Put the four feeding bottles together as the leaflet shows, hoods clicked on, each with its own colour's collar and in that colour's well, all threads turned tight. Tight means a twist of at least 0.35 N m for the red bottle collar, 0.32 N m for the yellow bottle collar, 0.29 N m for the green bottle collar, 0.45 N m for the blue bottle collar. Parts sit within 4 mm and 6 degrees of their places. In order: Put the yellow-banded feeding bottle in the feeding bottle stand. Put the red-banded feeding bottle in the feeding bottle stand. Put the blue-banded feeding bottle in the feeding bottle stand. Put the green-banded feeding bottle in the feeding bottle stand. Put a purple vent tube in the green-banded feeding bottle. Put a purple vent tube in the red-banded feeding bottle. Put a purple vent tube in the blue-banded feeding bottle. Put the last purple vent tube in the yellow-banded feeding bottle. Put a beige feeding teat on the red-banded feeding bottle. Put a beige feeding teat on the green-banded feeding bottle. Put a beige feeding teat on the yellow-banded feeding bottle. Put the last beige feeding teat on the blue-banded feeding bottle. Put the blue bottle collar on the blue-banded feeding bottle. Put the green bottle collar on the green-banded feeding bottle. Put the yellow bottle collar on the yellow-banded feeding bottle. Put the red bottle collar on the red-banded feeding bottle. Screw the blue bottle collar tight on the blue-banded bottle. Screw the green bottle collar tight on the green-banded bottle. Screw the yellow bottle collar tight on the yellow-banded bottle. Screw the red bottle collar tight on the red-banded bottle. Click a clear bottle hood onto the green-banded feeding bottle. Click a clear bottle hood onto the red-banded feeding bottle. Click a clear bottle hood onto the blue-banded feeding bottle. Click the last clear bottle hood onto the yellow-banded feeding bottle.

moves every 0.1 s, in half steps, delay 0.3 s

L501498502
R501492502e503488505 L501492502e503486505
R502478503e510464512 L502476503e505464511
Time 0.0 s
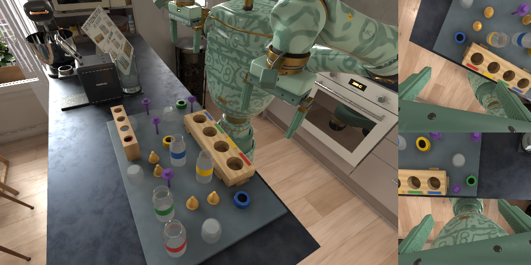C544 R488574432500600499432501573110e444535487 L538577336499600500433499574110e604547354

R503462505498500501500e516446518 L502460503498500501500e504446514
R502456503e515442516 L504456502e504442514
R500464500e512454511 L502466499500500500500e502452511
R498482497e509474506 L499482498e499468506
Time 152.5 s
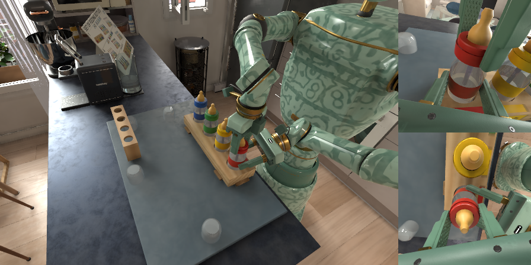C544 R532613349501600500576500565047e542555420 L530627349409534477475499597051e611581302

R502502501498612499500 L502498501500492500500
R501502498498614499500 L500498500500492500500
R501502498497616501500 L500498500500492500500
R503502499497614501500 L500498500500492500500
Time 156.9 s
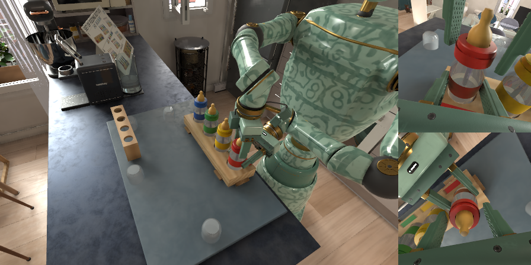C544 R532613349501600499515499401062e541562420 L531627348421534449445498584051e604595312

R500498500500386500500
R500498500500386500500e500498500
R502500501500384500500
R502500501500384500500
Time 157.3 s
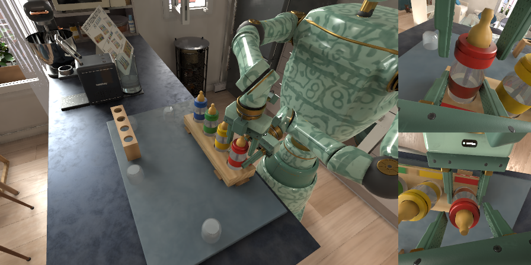C544 R532613349501600499583499444062e541559420 L531627348421534449445498584051e604595312

R502498501499384502500
R500498500499386502500
R500498500502386501500
R500498500502386501500
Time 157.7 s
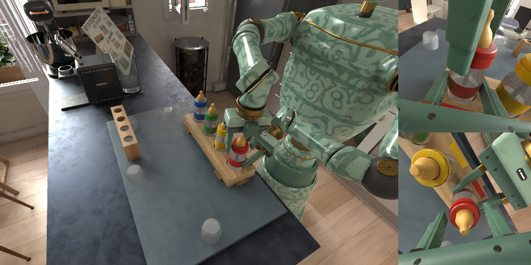C544 R532614349501600499597499523062e541558420 L531627348421534449445498584051e604595312

R502498501500386500500
R502498501500386500500
R499500502502386501500
R500500500502386501500
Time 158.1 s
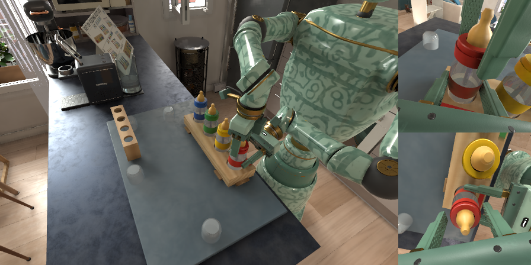C544 R532613349501600499549500587062e542556420 L531627348421534449445498584051e604595312

R502498501500386500500
R502498501500388500500
R500498500500422500500
R502498501500466500500
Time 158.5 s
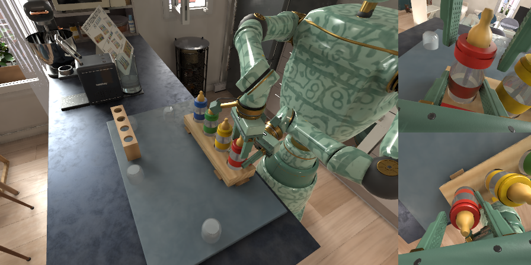C544 R532614349501600499470501595062e542555420 L531627348421534449445498584051e604595312

R502500501
hold
R500500500502500501506
hold
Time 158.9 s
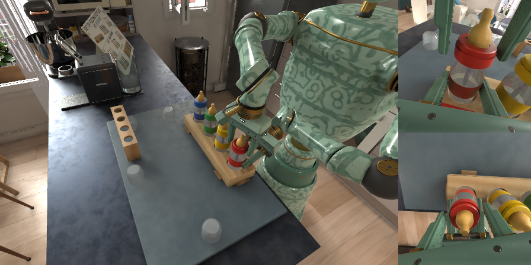C544 R532613349501600499431502572062e542554420 L531627348421534449445498584051e604595312

R502500501
hold
R502500501500500500467
hold
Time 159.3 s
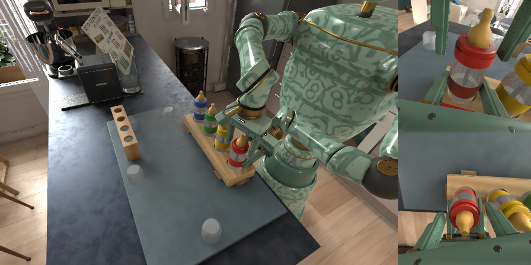C544 R532614349501600500431501572068e542554420 L531627348421534449445498584051e604595312

hold
hold
R500500500500506500500
R500502500500520500500
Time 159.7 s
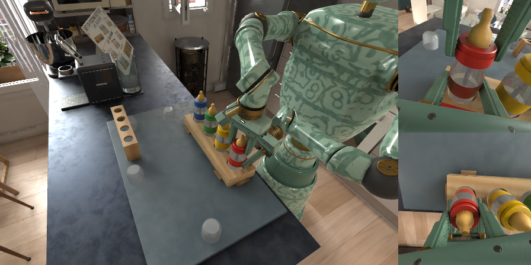C544 R532614349501600500431501572048e542554420 L531627348421534449445498584051e604595312

R502504501500544500500
R502502501497576501500e492512503
R502502501497598501500
R500502500498610499500
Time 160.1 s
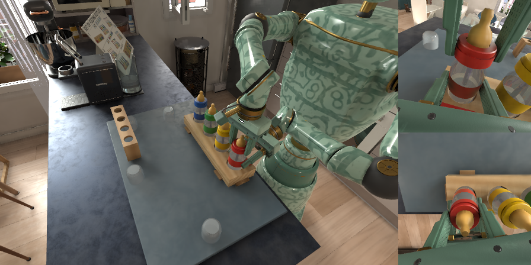C544 R532614349501600500438501578048e542554420 L531627348421535449446498584051e604595312

R500502500498610499500
R501502498498610499500
R503502499497612501500
R503502499497612501500
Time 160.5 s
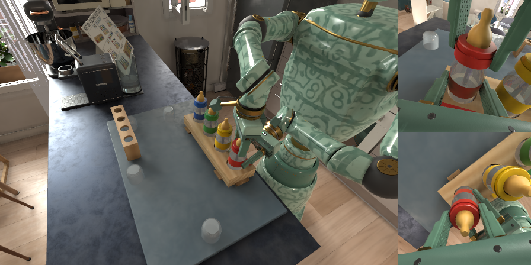C544 R532614349501600500503500600048e542556420 L531627348421534449445498584051e604595312

R503502499497612501500
R501502498498610499500
R501502498498612499500
R501502498499612502500
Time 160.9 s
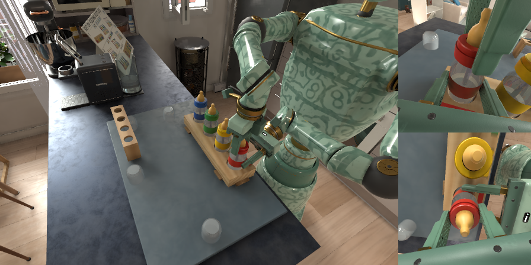C544 R532614349501600500573500568048e541557420 L531627348421534449445498584051e604595312

R503502499499612502500e496514503
R502502501499612502500
R500502500497610501500
R500502500497610501500
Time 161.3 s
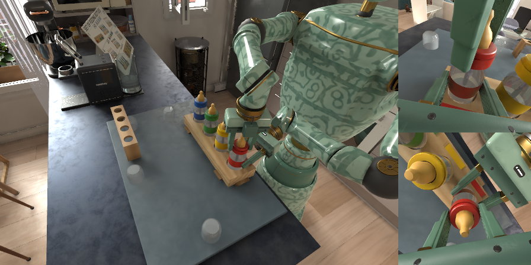C544 R532614349501600500600499495048e541558420 L531627348421534449445498584051e605595312

R500500500500612500500
R500500500500612500500
R502502501500610500500
R502502501499610502500e497516501
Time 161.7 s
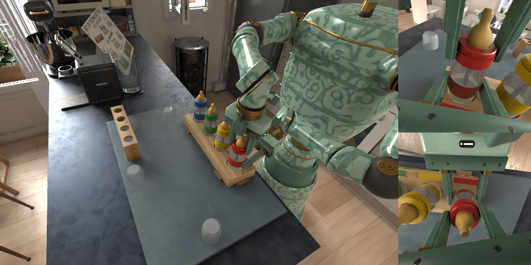C544 R532614349501600499567499426048e541560421 L531627348421534449445498584051e604595312

R502500501500610500500
R502500501500610500500
R502500501500610500500
R502500501500610500500
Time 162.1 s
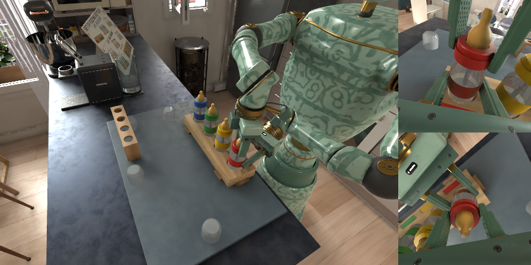C544 R532614349501600499494499400048e540562421 L531627348421534449445498584051e604595312

R502500501500610500500
R502500501501610498500
R502502501501610498500e505520496
R502500501500610500500
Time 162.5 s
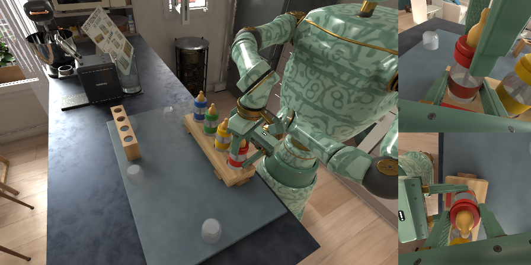C544 R532614349500600499424499435048e540565421 L531627348421534449445498584051e604595312

R504500502500610500500
R504500502500610500500
R504500500501600498500
R504500500501574498500e511530492
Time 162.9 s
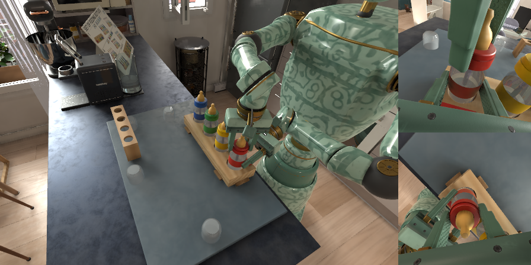C544 R532614349500600499400500508048e541568420 L531627348421534449445498584051e604595312

R504500500500548500500
R504502500498526499500
hold
hold
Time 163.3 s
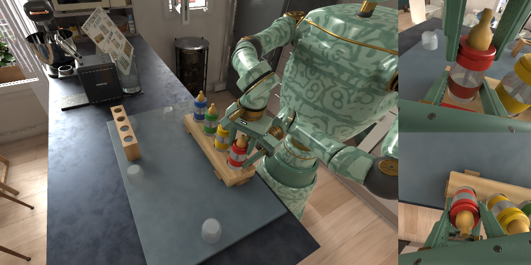C544 R532614349500600500423500563048e542571419 L531627349420534451447498585051e605594311

hold
R504500500499506497514 L498498499500494500513
hold
R503500499 L500500500
R500498500500502500500
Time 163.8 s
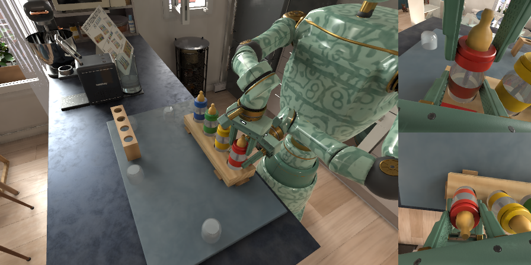C544 R532614349500600499426500568048e542574419 L531627349420534451447498585051e605594311

R500492500500496500500
R502474501500486500500
R500452500500476500500
R500430500499466502500e498434499
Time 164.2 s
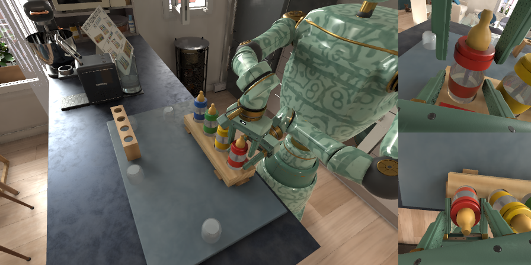C544 R532614349501600499428501569062e543575419 L531627348421535449446498584064e604595312

R500424500500462500500e503422499
R499432502500462500500e505432498
R497452501500452500500
R500474500500426500500
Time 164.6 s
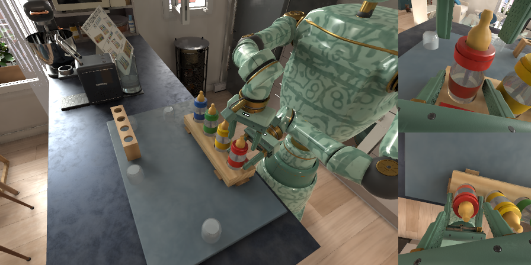C544 R532606349501600499418501557062e542567418 L531627348421534449445498584064e604595312

R500492500500404500500
R500498500500394500500
R500498500500392500500
R502500501502392501500
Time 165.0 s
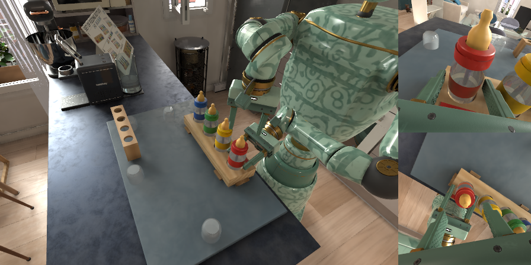C544 R532595349501600499402501521062e543556418 L531627348421534449445498584064e604595312

R501500503502392501500
R499498502500392500500
R500498500500392500500
R500498500500392500500
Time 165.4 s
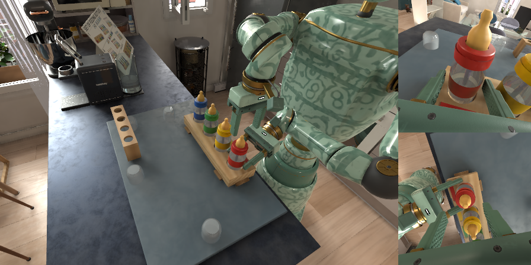C544 R532595349501600499415500447062e544554419 L531627348421534449445498584064e604595312

R500498500500392500500
R500498500500392500500
R499498502500392500500
R500498500500392500500
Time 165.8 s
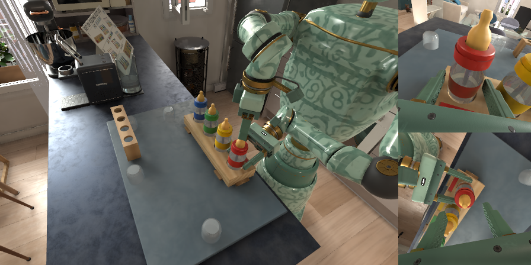C544 R532595349501600500477500403062e544551419 L531627348421534449445498584064e604595312

R502498501500392500500e499500502 L510498503
R502500501500392500500 L533498506
R500500500500392500500 L554490510
R500498500500392500500 L560470511
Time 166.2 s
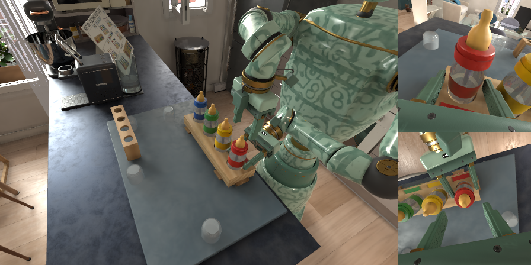C544 R532595349501600499552499415062e544550419 L531627348421534449445498584064e604595312

R502498501499392502500 L549442510500500500500
R501498503500392500500 L527416505502500496500
R499498502500392500500 L508410497506500489500
R500498500500392500500 L502428488511500479500
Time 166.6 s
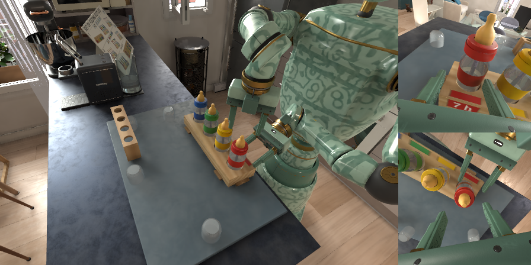C544 R532595348501600499597499476062e545549419 L540624350421535449445498584064e609599311

R500500500502392501500 L505448482515502472500e495474488
R502500501502392501500 L507464481517502471500e495456479
R502498501500392500500 L508474480517502471500e498438474
R500498500500392500500 L509482482518502469500e501428471
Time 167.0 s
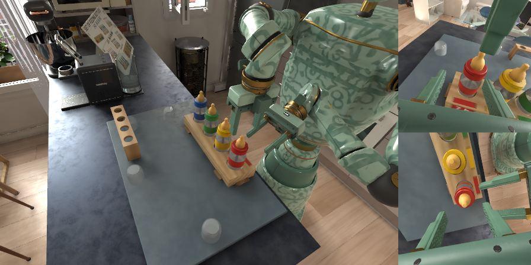C544 R532595349501600499586500551062e545547420 L543608349424543452446499584064e610600310

R495498509500406500500 L511484483519502467500e508432472
R484500528500440500500 L511486483519502467500e508444480
R468500553500470500500 L511488483518502469500e511458483
R454500575500480500500 L512488486518502469500e508466488
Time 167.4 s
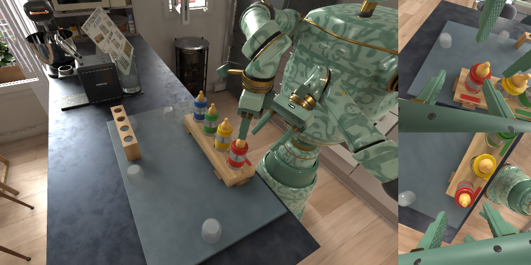C544 R532595349501600499525501597062e545546420 L545603345435564460448500585064e610589305

R446498587501480498500 L512488486519502467500
R443498592503480499500 L512488486519504467500
R443498592503478499500 L513488484518502469500
R444498590502478501500e462500586 L514488482518502469500
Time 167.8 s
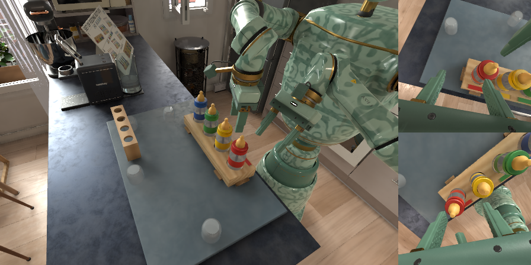C544 R526595358500600498493502600062e537544430 L547600342451582471449501586064e612579301

R445498593500478500500 L513486484518502469500
R444498595501478498500 L513486484518502469500
R443496592503478499500 L515486485518502469500
R445498589503478499500 L515486485518504469500
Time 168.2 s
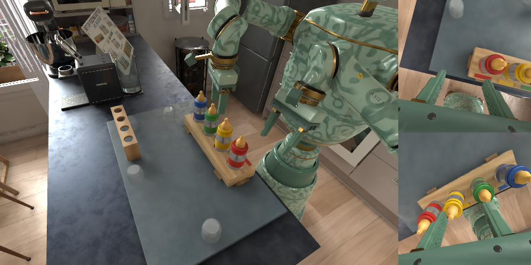C544 R514595377500600499477501597062e527543448 L550598339471594483452500587064e613572300

R452498579502480501500 L512486486516502474500
R463498562500484500500 L506492492507500486500
R473498543500490500500
R489498521
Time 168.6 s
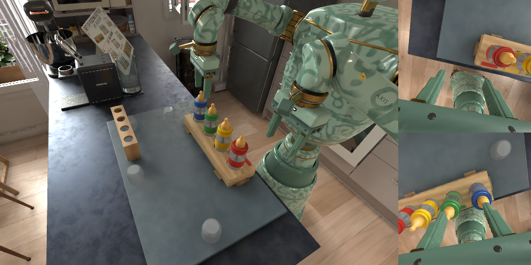C544 R503595396500600499461501592062e523543465 L552595335493600497454499589064e613566300

L502498501500500500500
hold
hold
hold
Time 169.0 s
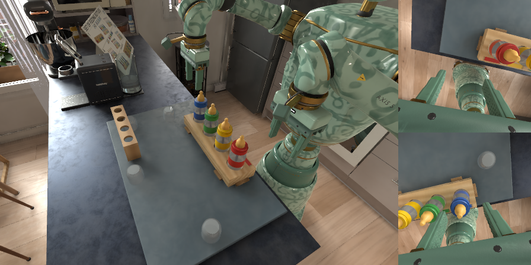C544 R497595405500600498454502589062e522542473 L553594334499600501454499589064e613563300

B502499500
B506498500
B510497500
B513496500
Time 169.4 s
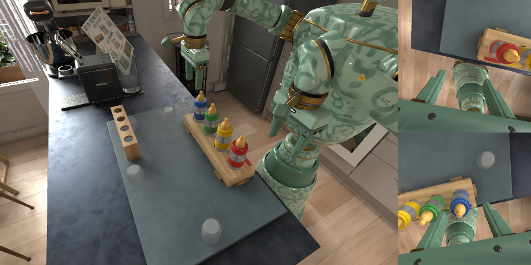C544 R497595405500600499454501589062e522542473 L553594335499600501454499589064e613563300

B516496500
B519495500
B521494500
B522493500
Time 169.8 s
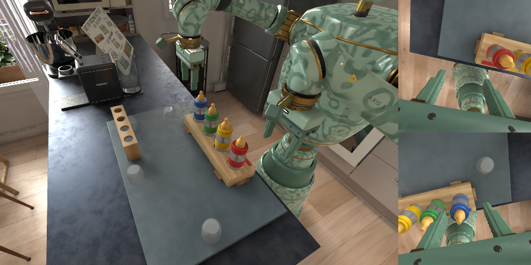C544 R492595404500600499454501589062e519542472 L549594334499600501454499589064e609563299

B524493500
B525493500
B524493500
B523493499
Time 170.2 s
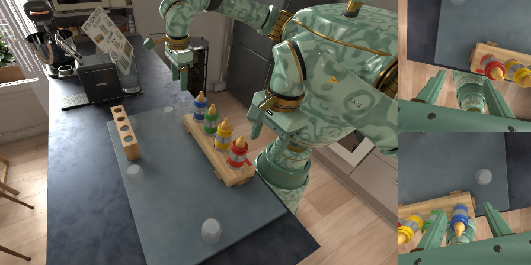C544 R483595402500600499454501589062e510542470 L540594332499600501454499589064e600563298

B523493499
B521494500
B519494500
B516495500
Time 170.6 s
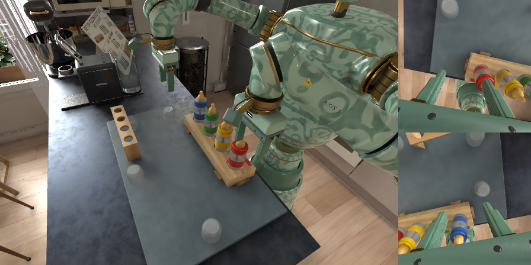C544 R473595401500600499454501589062e500542468 L529594330499600501454499589064e590563296

B513496500
B509498500
B506498500
hold
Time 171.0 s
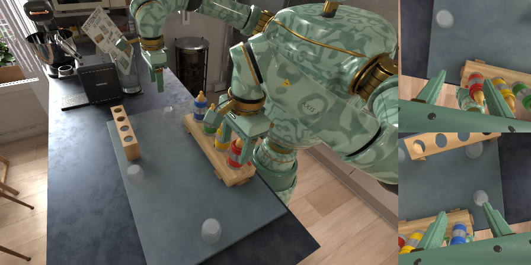C544 R465595399500600499454501589062e492542467 L521594329499600501454499589064e582563294

hold
hold
hold
hold
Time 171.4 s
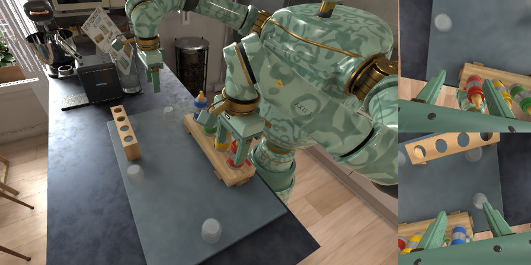C544 R463595399500600499454501589062e489542467 L519594328499600501454499589064e579563294

L500500500
hold
hold
R484510501497500505500 L497512480e506502496
R465526502494500512500 L490528459500500500503e510512494
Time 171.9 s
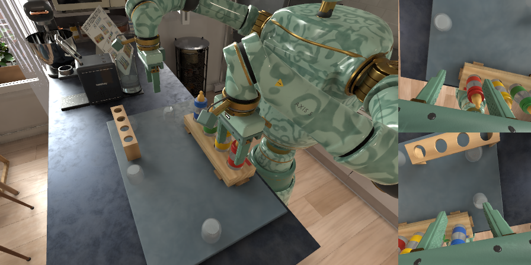C544 R463595399500600499454501589062e489542467 L519594328499600501454499589064e579563294

R448548505491500518500 L483552442
R439564505489500521500 L480570434
R435576505488500523500 L480582429
R436576503488500523500 L480584429
